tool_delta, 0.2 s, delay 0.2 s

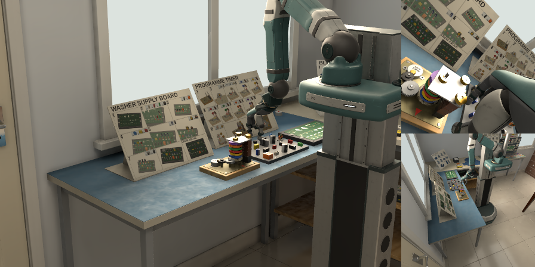R 207 706 2180, 0 100 0, -53 0 85, 23, tips 15 21 124, 15 74 125, 6 43 74. Base. Camera 1625, 0 31 95, 100 1 0

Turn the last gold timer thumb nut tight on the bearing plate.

R511486500500500497498t500500500i500496500m500500500 B500500499
